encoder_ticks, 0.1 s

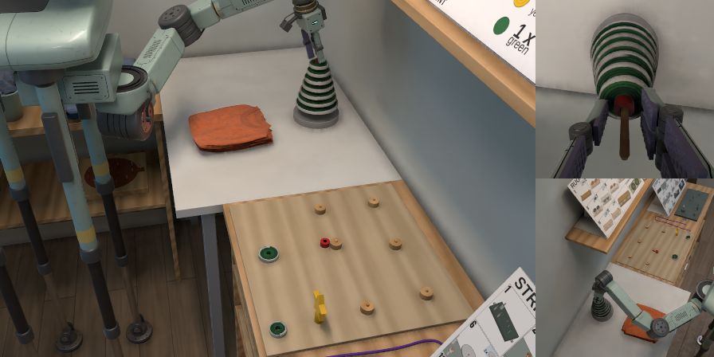R joints -73 103 68 82 87 98 153, 753 300 1019, 27 8 -96, -27 96 0, 34. Torso joints 597. Base. Camera 450 -1233 1728, 8 80 -60, 99 -10 0
1217,3222,2826,2976,3038,3168,3792,34,597,0,0,2048

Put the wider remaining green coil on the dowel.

1181,3229,2802,3032,3016,3185,3765,62,597,0,0,2048
